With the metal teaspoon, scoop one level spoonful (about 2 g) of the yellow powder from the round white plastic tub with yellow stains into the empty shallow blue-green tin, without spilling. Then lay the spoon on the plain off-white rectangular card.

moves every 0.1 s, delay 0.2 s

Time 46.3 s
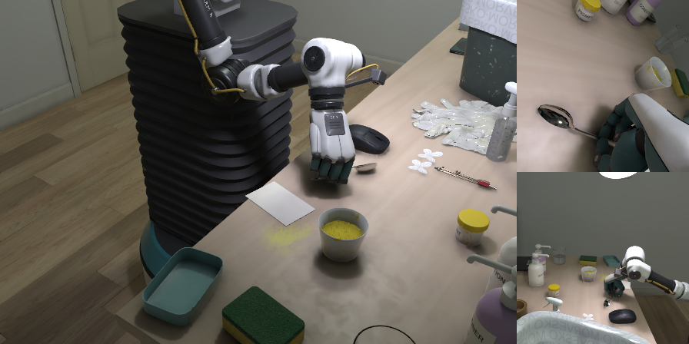C534 R534633443490599512521514403000t517537606i519550607m506544565r490541557l479541552e483614513

R500487502m500501499r500501499l500501499
R500487501
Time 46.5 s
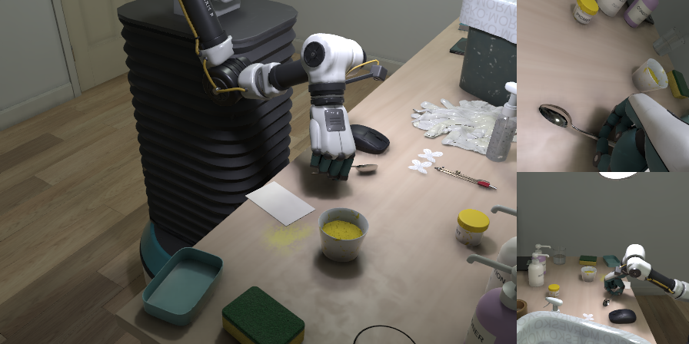C534 R534631443490599512521514403000t517537606i519549607m506544563r490541557l478541551e484614513

R500484501
R500483501
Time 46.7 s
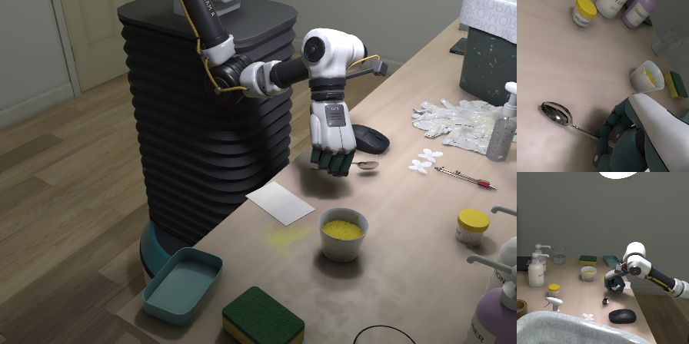C534 R534629443490599512521514403000t517537606i519549607m506545563r490542556l478542551e485613512

R500488501
R500495501
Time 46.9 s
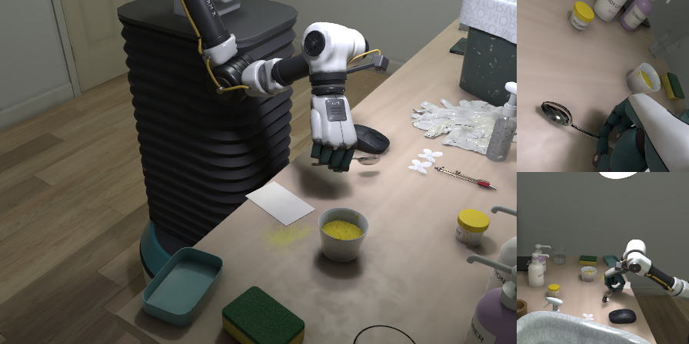C534 R534626443490599512521514403000t517537606i519549607m506545563r490542556l478542551e487613512

hold
hold
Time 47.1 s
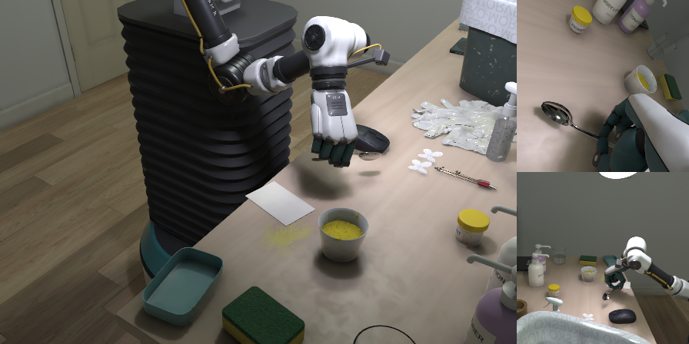C534 R534625443490599512521514403000t517537606i519549607m506545563r490542556l478542551e487613511

R500493500500497500500
R500487500499494501500
R501480498497489502500
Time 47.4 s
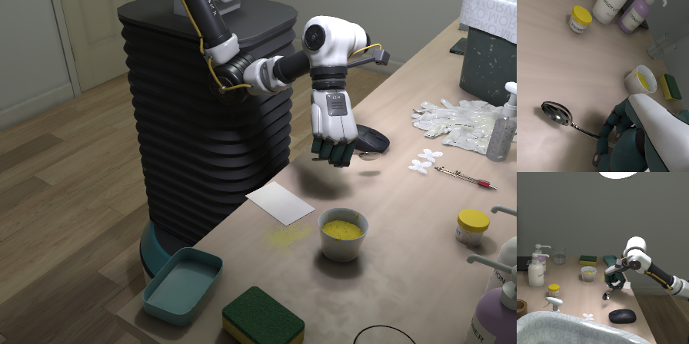C534 R534625443490599512521514403000t517537606i519549607m506545563r490542556l478542551e487613511

R502475497496484502500
R504470494495479503500
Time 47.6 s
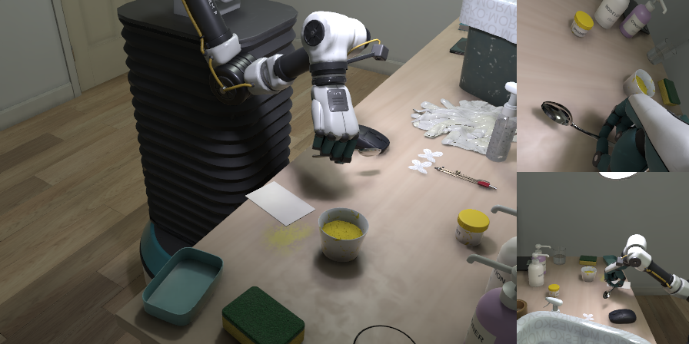C534 R534621442488599510529513405000t517537606i519549607m506545563r490542556l478542551e488612510

R504468492494475504500
R504470490493474505500
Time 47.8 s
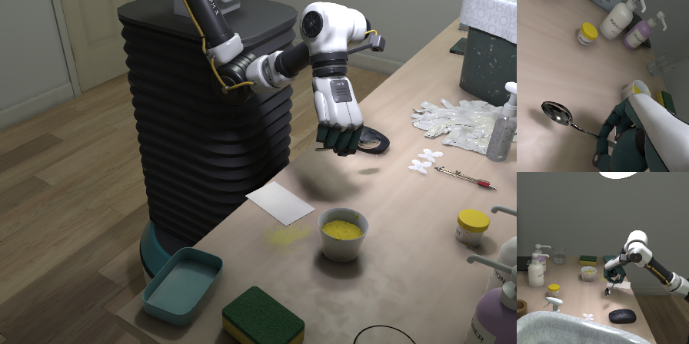C534 R535615441485599505542511410000t517537606i519549607m506545563r490542556l478542551e490611508

R504472489492474504500
R505474488492475504500
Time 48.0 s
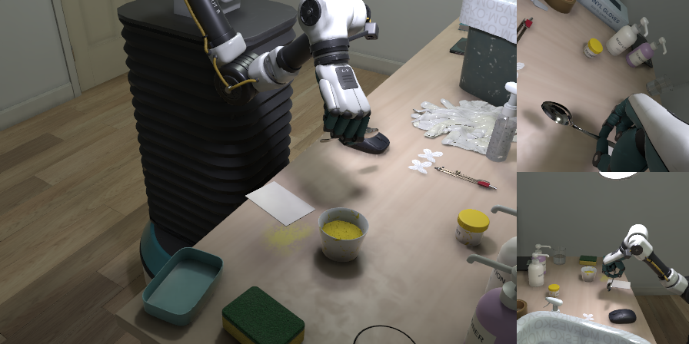C534 R536609438481598497557509419000t517537606i519549607m506545563r490542556l478542551e492610504

R505476487491475504500
R505478486490475505500
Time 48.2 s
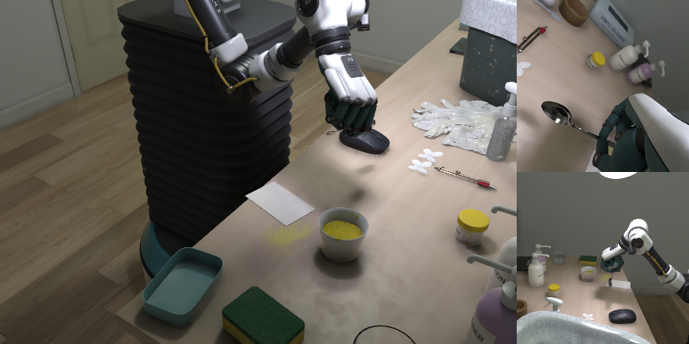C534 R537604435480597488571506430000t517537606i519550607m506545563r490542556l478542551e492609501

R505480486489475504500
R505480486489475504500
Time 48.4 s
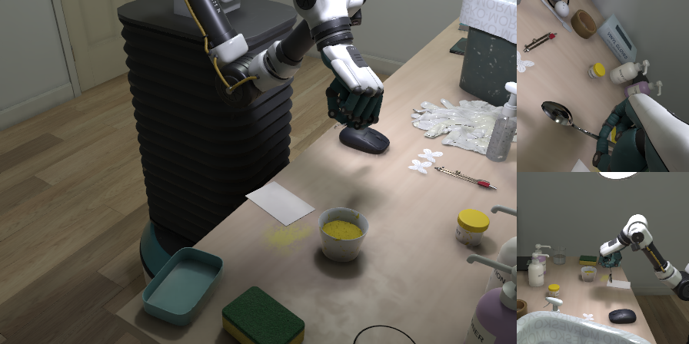C534 R537601433479596480579505439000t517537606i519549607m506545563r490542556l478542551e492608498

R504482486489476504500
R504483485487476504500
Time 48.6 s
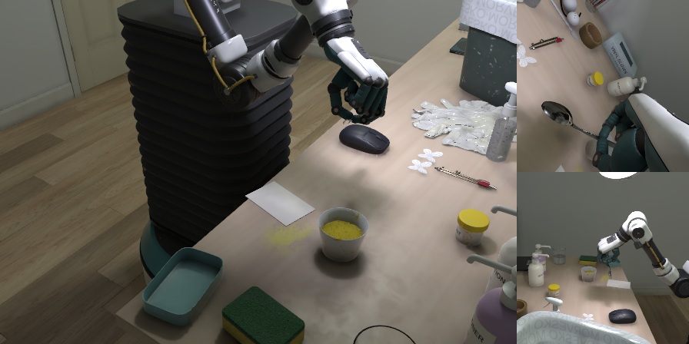C534 R539596428481592467591503458000t517537606i519550607m506545563r490542556l478542551e491607492

R504484485487477504500
R504486485486477504500
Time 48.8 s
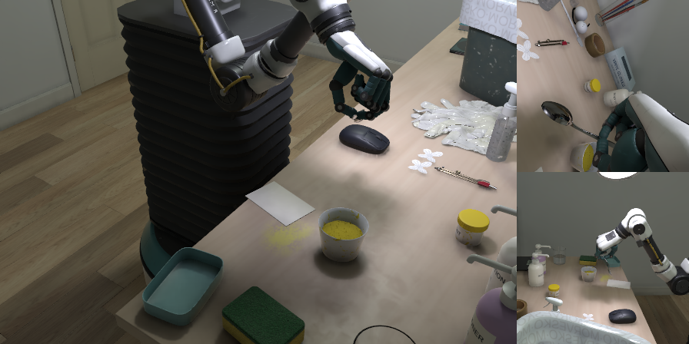C534 R540593424485589456596503474000t517537606i519550607m506545563r490542556l478542551e489606488

R504487485486477504500
R504489485485478504500
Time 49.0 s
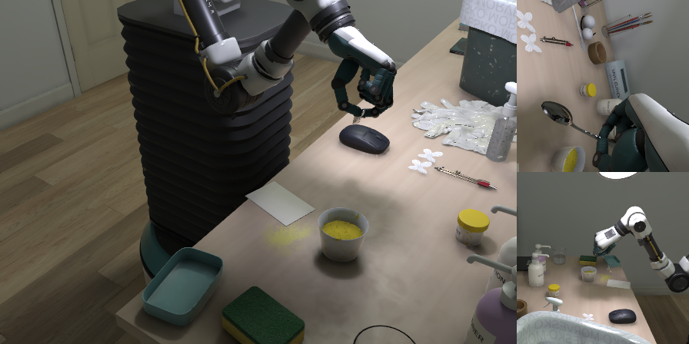C534 R541591422489585448599504485000t517537606i519550607m506545563r490542556l478542551e488606486

R504490485484478503500
R504492485484478503500
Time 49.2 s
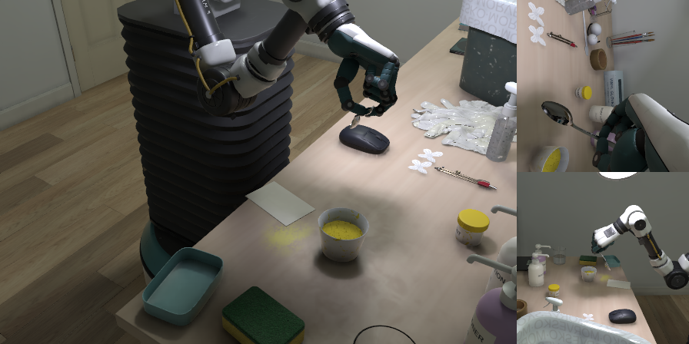C534 R542588417497577436600507505000t517537606i519550607m506545563r490542556l478542551e483605480

R503493484483479503500
R503496484483480502500
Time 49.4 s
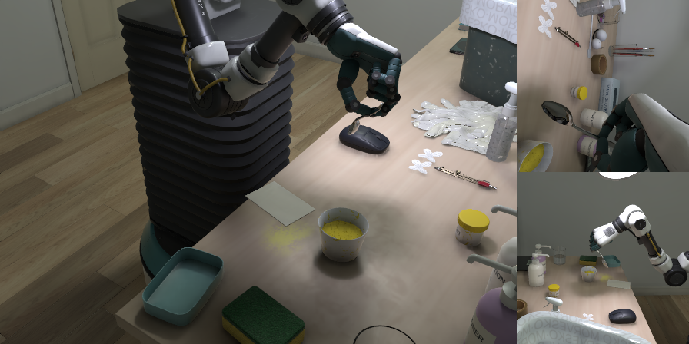C534 R543586414504571430598510516000t517537606i519550607m506545563r490542556l478542551e480605478

R503498484482480502500
R503500484481480502500
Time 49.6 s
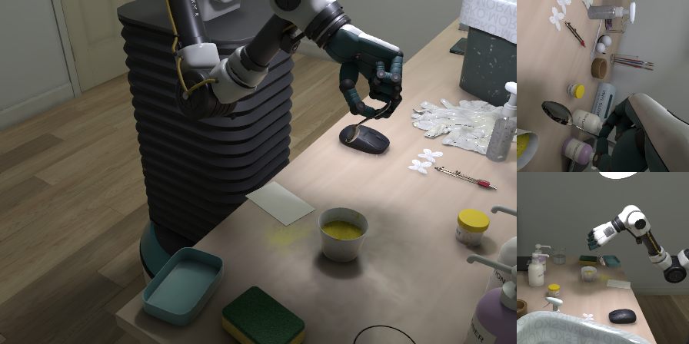C534 R544585410513562423595515529000t517537606i519550607m506545563r490542556l478542551e475604474

R503504485481481501500
R502510486481481501500i502492495r500501500
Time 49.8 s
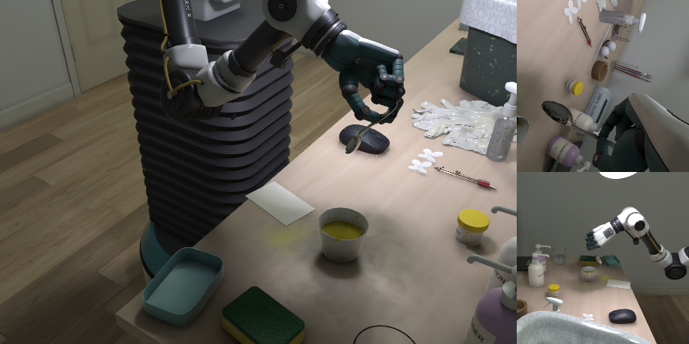C534 R546585405527550417588523542000t517537606i519550607m506545563r490542556l478542551e465603470

R502514487481482501500
R501517489482485501500
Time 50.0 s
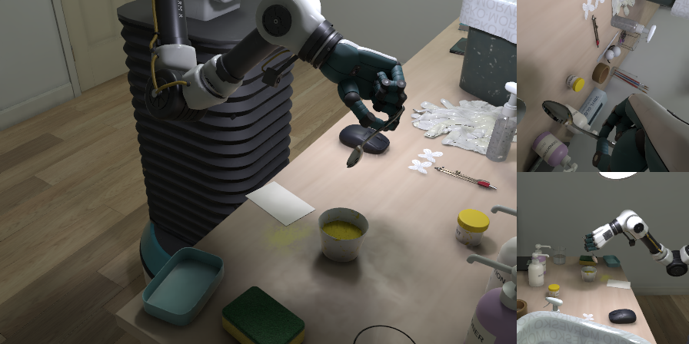C534 R547586402537539416582529550000t517538606i519550607m506545563r490542556l478542551e458602468

R501517493485488500500
R500515496489491500500
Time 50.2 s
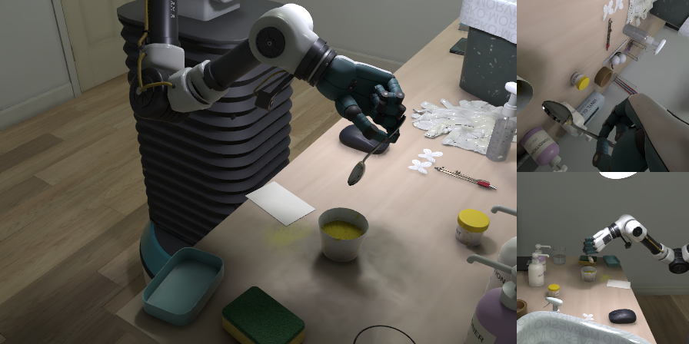C534 R547590399546528416575537554000t518538606i519550607m506545563r490543556l478542551e452602467

R500510498493494500500
R500505500496497500500
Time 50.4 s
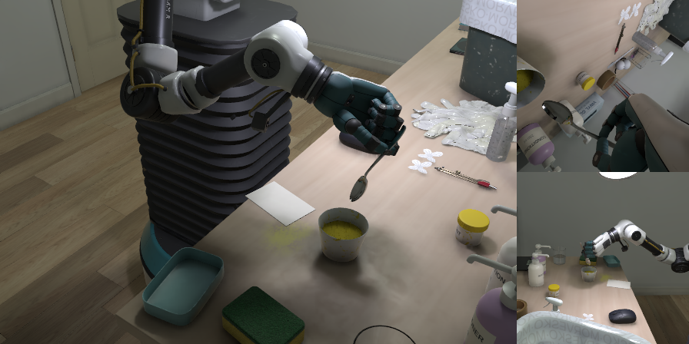C534 R547593399551523417572540556000t518538606i519550607m506545563r490543556l478542551e450602468

hold
hold
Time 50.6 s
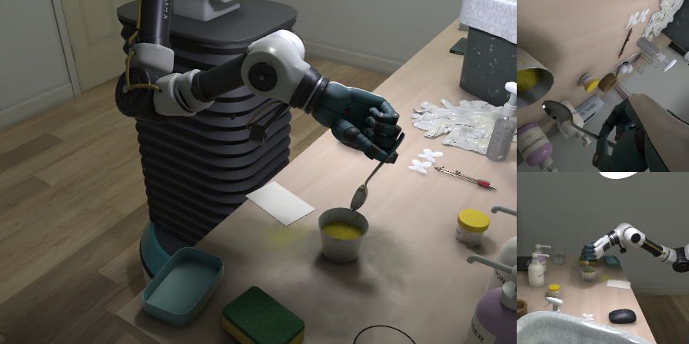C534 R548595398554519418570543557000t518538606i519550607m506545563r490543556l478542551e448602468

hold
hold
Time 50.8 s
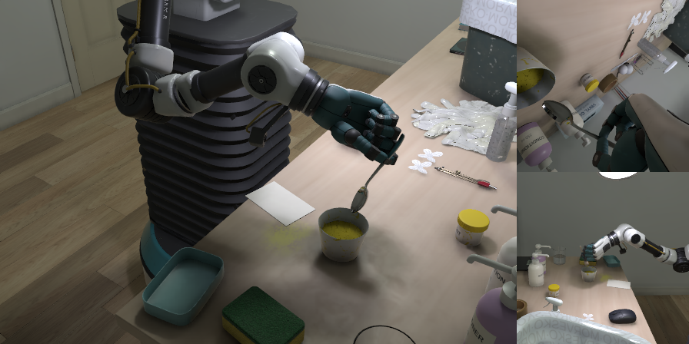C534 R548595398554519418570543557000t518538606i519550607m506545563r490543556l478542551e448602468

hold
R501497502
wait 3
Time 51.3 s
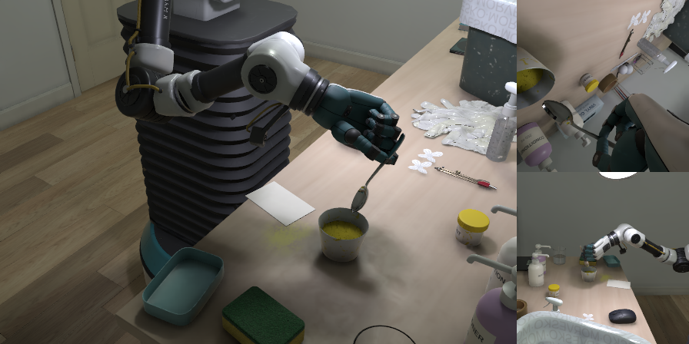C534 R548595398554519418570543557000t518538606i519550607m506545563r490543556l478542551e448602468

R499501502500499501500
R499504502500498501500
R498509502500498501500
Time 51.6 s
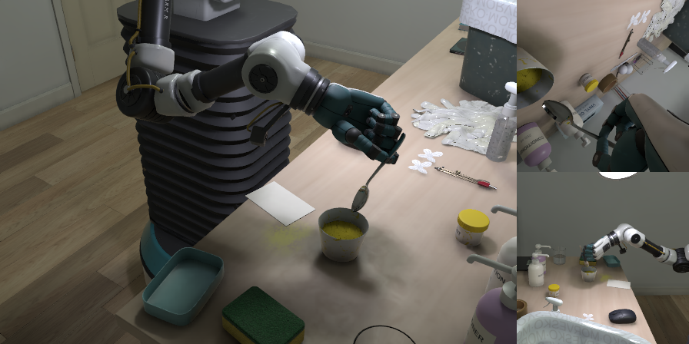C534 R548595398554519418570543557000t518538606i519550607m506545563r490543556l478542551e448602468

R498512502500498500500
R497516502500498498500
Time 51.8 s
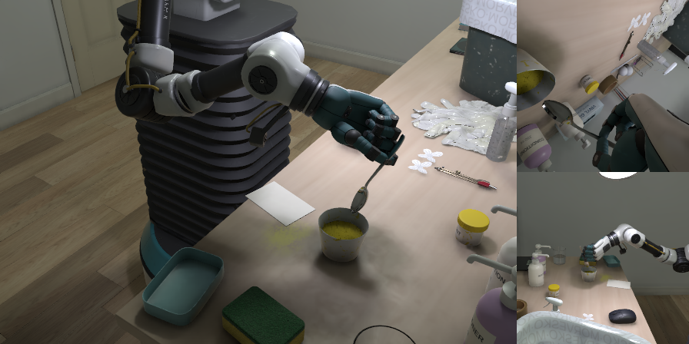C534 R548596398555519419569544558000t518538606i519550607m506545563r490543556l478542551e448602468

R497516501500499496500
R497515501501500497500
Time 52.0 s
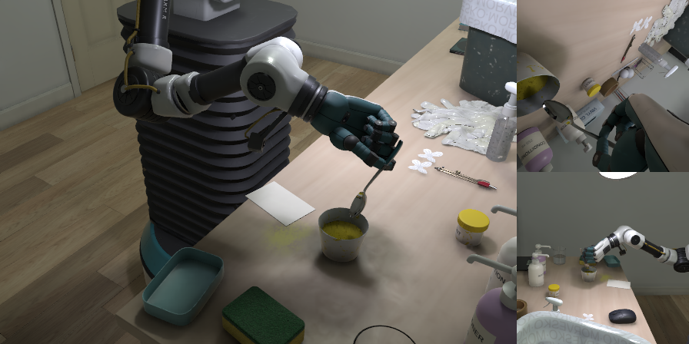C534 R547599399557519420568543559000t518538606i519550607m506545563r490543556l478542551e445602469

R498514501501500498500
R499512501t503512493
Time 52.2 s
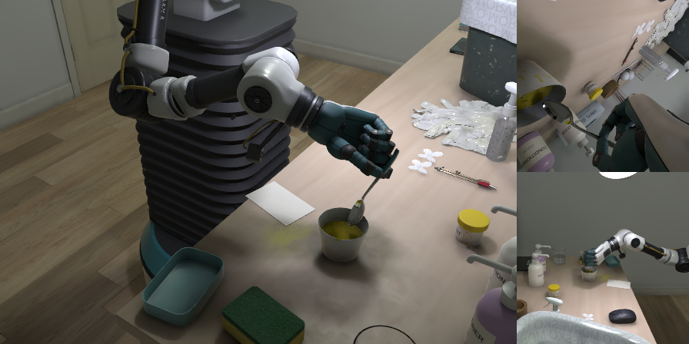C534 R547603398557518420569541559000t518538606i519550607m506545563r490543556l478542551e443603470

R499511501499500500500
R499509501499500503500
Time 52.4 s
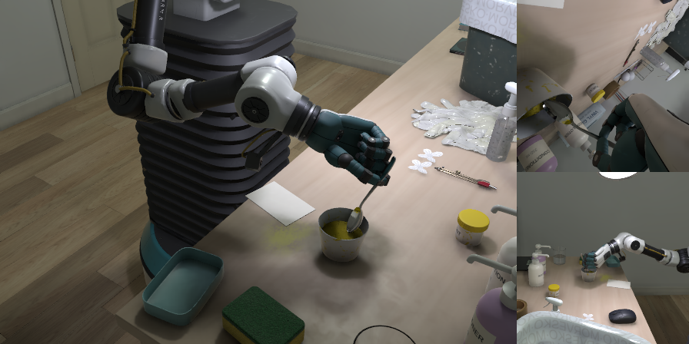C534 R546606398558518420570540559000t518538606i519550607m506545563r490543556l478542551e443603471

R500508502498500506500
R501507502498500508500
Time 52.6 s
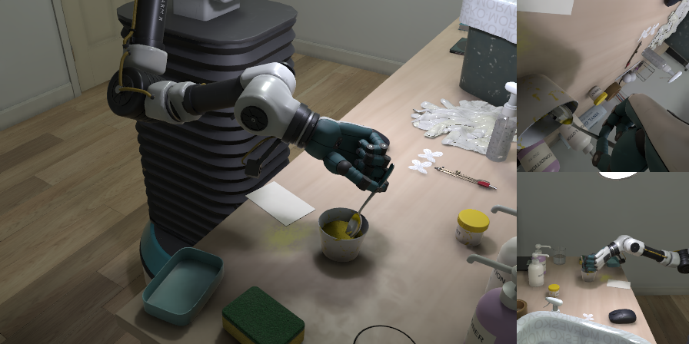C534 R546609398558518420569541559000t518538606i519550607m506545563r490543556l478542551e443604472

R501507502497500510500
R500507501497500512500
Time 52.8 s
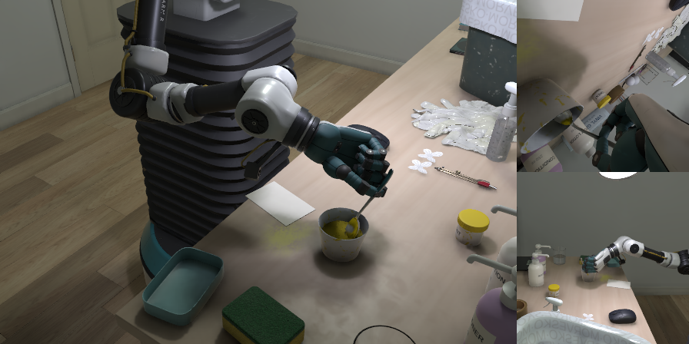C534 R546610398557519420568544559000t518538606i519550607m506545563r490543556l478542551e444604472

R499507501496500514500
R499506501496500515500
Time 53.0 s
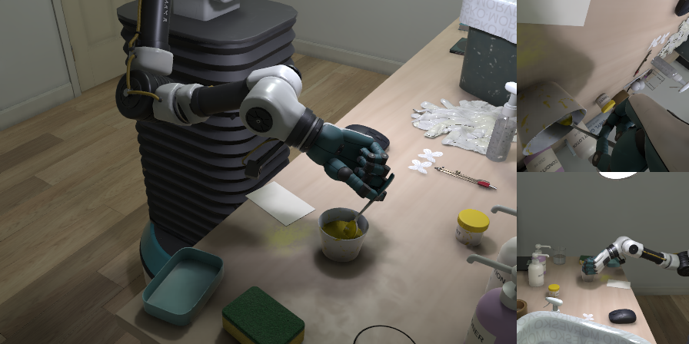C534 R546612399556521420565549558000t518538606i519550607m506545563r490543556l478542551e447605473

R499505501496500515500
R500503501496501515500
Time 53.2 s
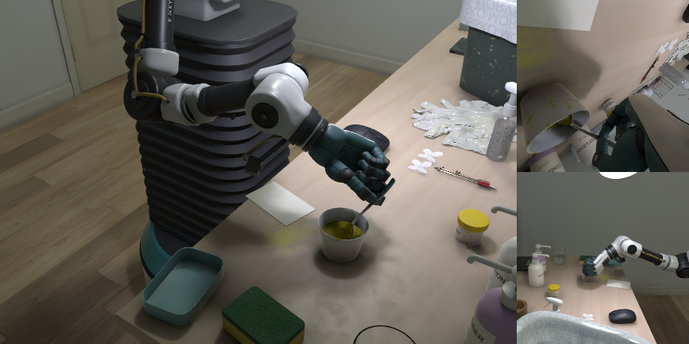C534 R546614398554524419560557557000t518538606i519550607m506545563r490543556l478542551e451606474

R501501501495501515500
R504500502495500516500
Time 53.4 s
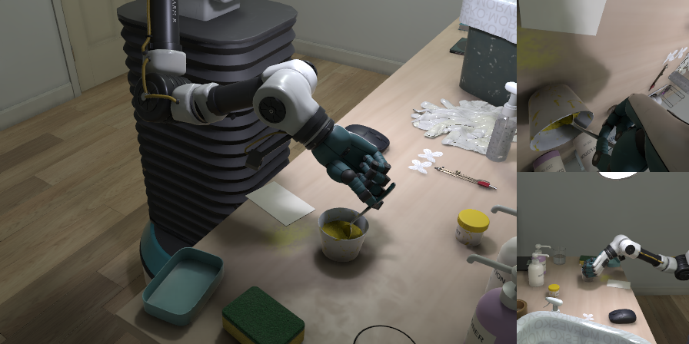C534 R546616398550528418551566555000t518538606i519550607m506545563r490543556l478542551e458608476

R504499503496500516500
R505499503496501516500
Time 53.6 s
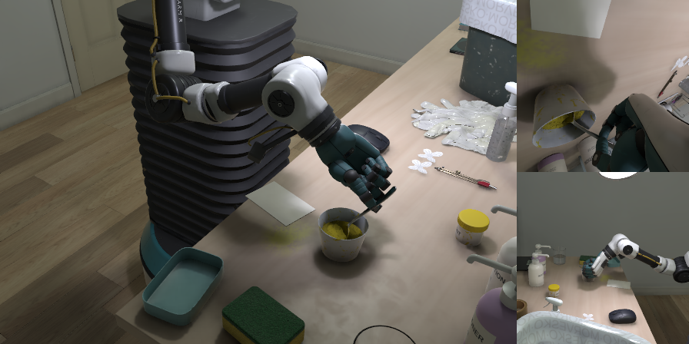C534 R546617398548530417546571553000t518538606i519550607m506545563r490543556l478542551e461608477

R505498502496501515500
R505498503495500515500
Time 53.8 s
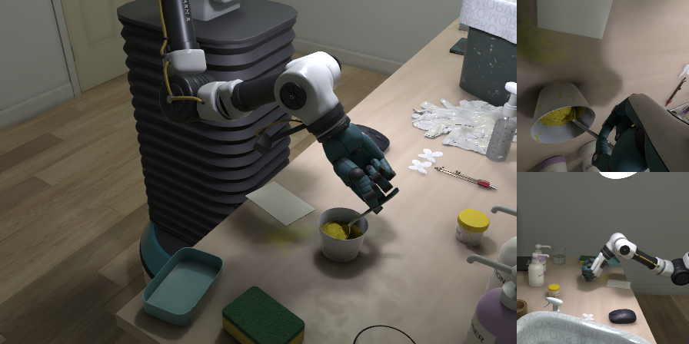C534 R547617399543534416536579550000t519538606i519550607m506545563r490543556l478542551e471608480

R505497503495500516500
R505497503496500516500
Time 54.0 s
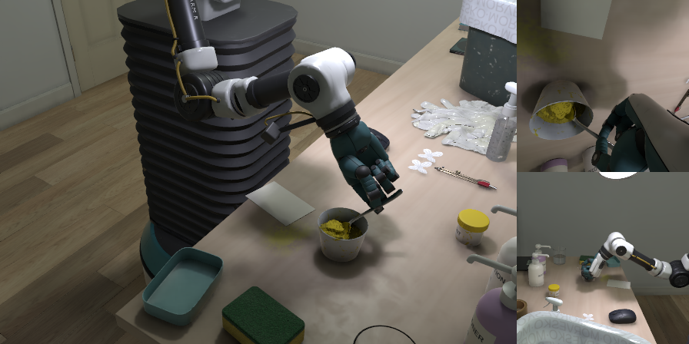C534 R548617399540535416529583548000t519538606i519550607m506545563r490543556l478542551e475608481

R506495503496501516500
R506495503495501515500
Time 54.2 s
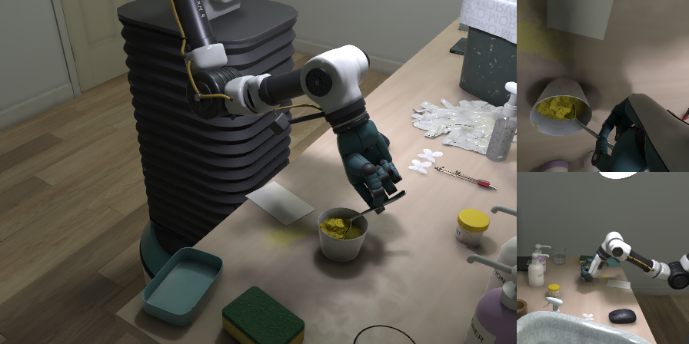C534 R548617399537536414520587545000t519538606i519550607m506545563r490543556l478542551e481607483

R506494503495500515500
R504494503496500515500
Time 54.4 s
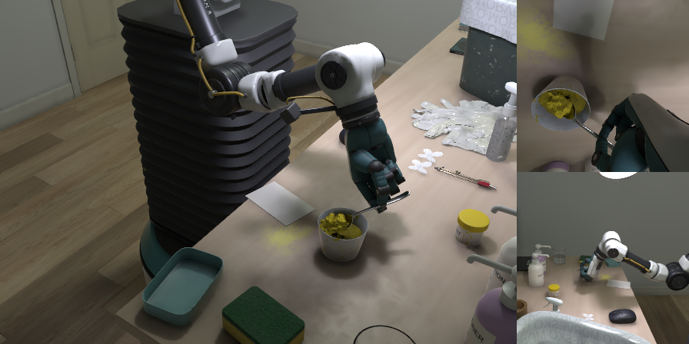C534 R550617399531538413507590542000t519538606i519550607m506545563r490543556l478542551e490604485

R503493502496500515500
R503493502496500515500
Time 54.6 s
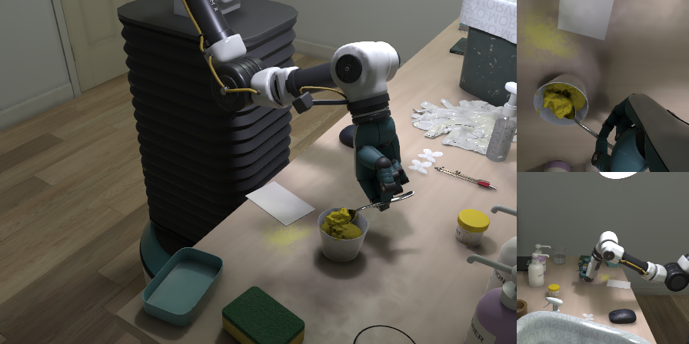C534 R551616400527538412498592539000t519538606i519550607m506545563r490543556l478542551e495602486

R503493502496500514500
R502494502496501511500
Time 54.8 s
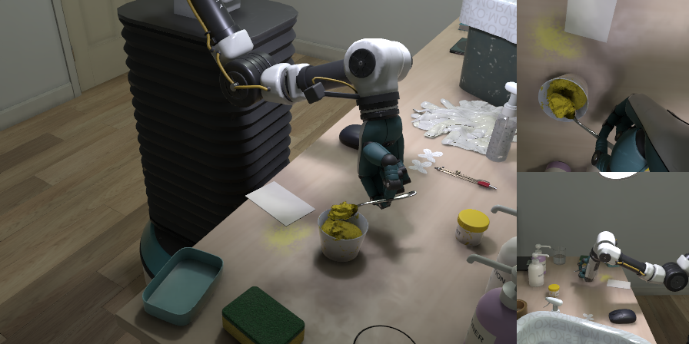C534 R551615400523539411488592537000t519538606i519550607m506545563r490543556l478542551e499600487

R501496502497501507500
R500497501499500504500
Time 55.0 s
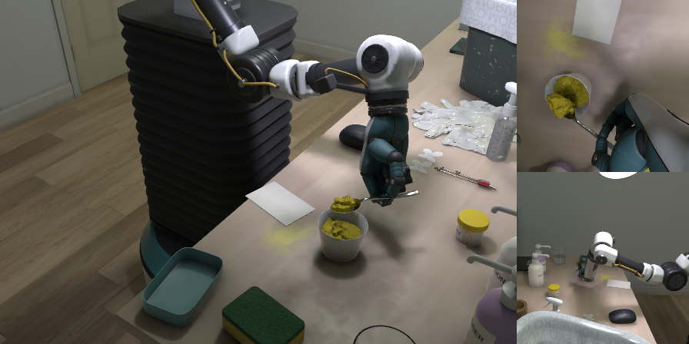C534 R552614400519539410479591535000t519538606i519550607m506545563r490543556l478542551e502599488

hold
R499498501t501512492i502493496
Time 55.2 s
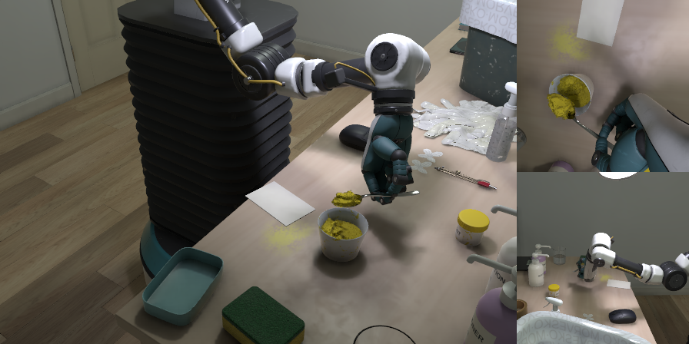C534 R552614400517538409475591533000t519538606i519550607m506545563r490543556l478542551e503598488

hold
hold
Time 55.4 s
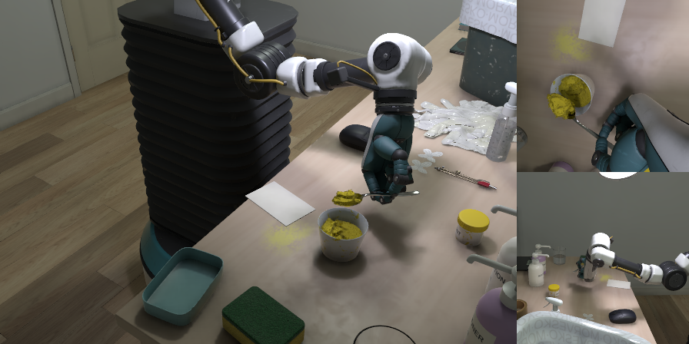C534 R552614400517538409474591533000t519538606i519550607m506545563r490543556l478542551e503598488

hold
hold
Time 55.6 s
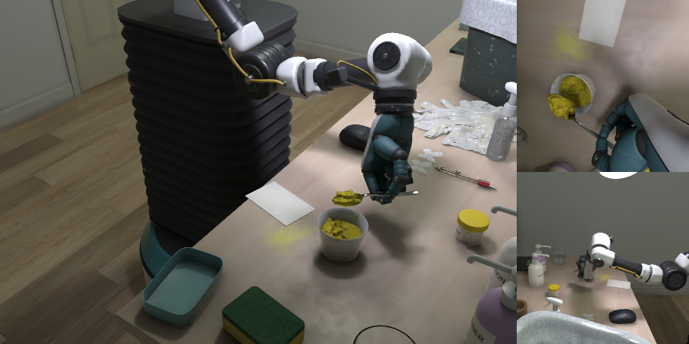C534 R552614400517538409474591533000t518538606i519550607m506545563r490543556l478542551e503598488

R499498501
hold
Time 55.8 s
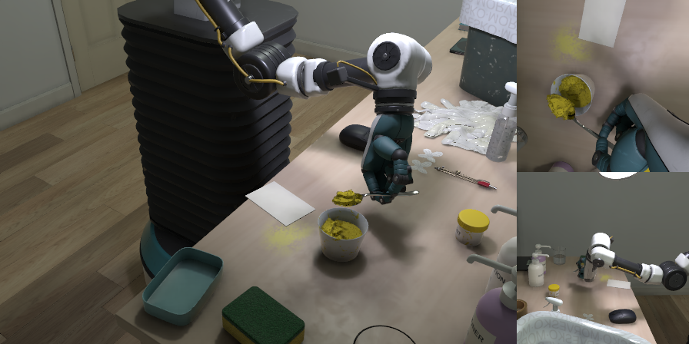C534 R552614400517538409474591533000t518538606i519550607m506545563r490543556l478542551e503598488

hold
hold
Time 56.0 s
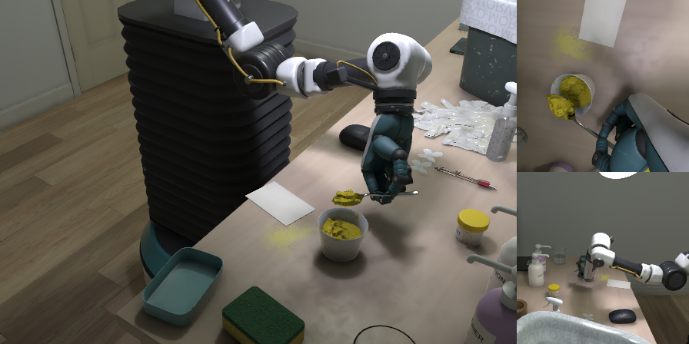C534 R552614400517538409474591533000t518538606i519550607m506545563r490543556l478542551e502598488

R498495500499501500500
R496490499499503499500
R492484496500506499500
R488481492500508500500
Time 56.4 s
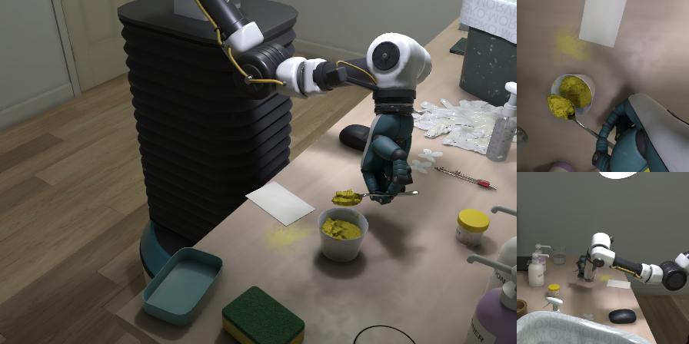C534 R551613400516538409475591533000t518538606i519550607m506545563r490543556l478542551e502598488

R482479488500510500500
R477480486500511499500
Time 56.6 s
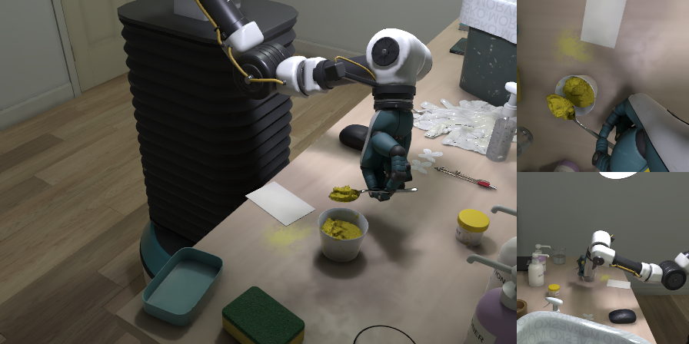C534 R549610398512538408477591534000t518538606i519550607m506545563r490543556l478542551e503596486

R473481483500512499500
R472485482500512499500
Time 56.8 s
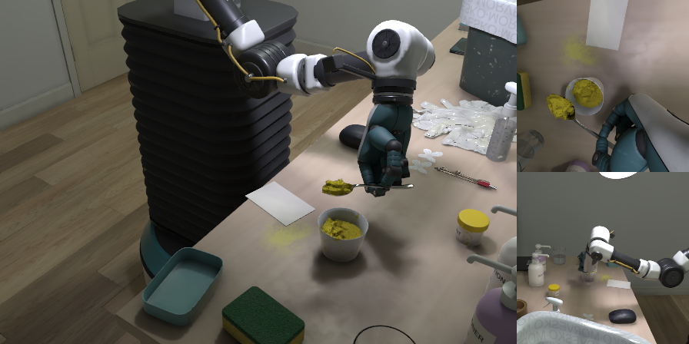C534 R545606396506538408480591536000t518538606i519550607m506545563r490543556l478542551e502595482

R470488480500512499500
R470490480500511499500
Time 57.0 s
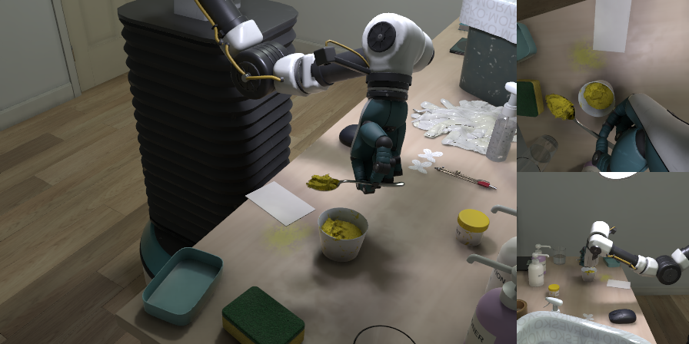C534 R539603392498538407483591538000t518538606i519550607m506545563r490543556l478542551e500593478

R469491480500511499500
R469493480500511499500
